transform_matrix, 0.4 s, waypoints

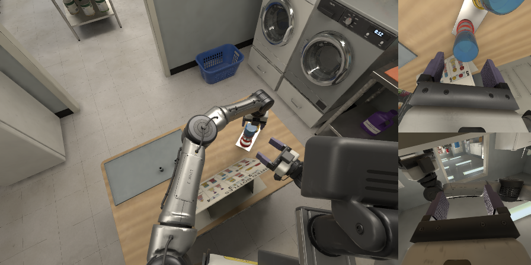R 457 -25 347, 59 81 -5, -81 59 0, 74. L 644 3 224, 0 0 -100, -7 -100 0, 77. Base. Camera 133 157 1002, 48 11 -87, 16 -99 -4
right matrix: -0.028 -0.807 0.590 0.457 -0.044 0.591 0.805 -0.025 -0.999 -0.003 -0.052 0.347; gripper: 0.074
left matrix: 0.997 -0.073 0.001 0.644 -0.073 -0.997 -0.003 0.003 0.001 0.003 -1.000 0.224; gripper: 0.077
base: 0.000 0.000 0.000

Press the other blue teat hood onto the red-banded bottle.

right matrix: -0.028 -0.807 0.590 0.457 -0.043 0.591 0.805 -0.025 -0.999 -0.003 -0.052 0.347
left matrix: 0.997 -0.073 0.001 0.592 -0.073 -0.997 -0.002 0.024 0.001 0.002 -1.000 0.269
